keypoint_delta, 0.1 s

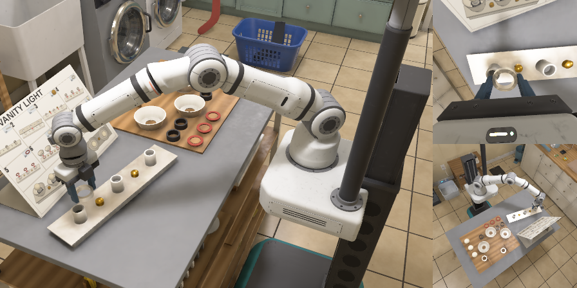R -357 903 858, 0 100 1, 57 -1 82, 52. Base. Camera 1015, 1 64 77, 100 -2 0

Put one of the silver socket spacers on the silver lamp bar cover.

R485512477504499509494500492 B500500500
